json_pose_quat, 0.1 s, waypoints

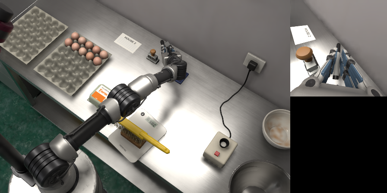R 831 49 36, 57 62 -54, 74 -68 0, 16. Camera -43 -483 1391, 38 29 -87, 60 -80 0
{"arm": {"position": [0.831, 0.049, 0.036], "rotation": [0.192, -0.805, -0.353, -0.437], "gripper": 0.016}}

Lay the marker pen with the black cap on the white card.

{"arm": {"position": [0.826, 0.064, 0.099], "rotation": [0.190, -0.804, -0.353, -0.439], "gripper": 0.000}}
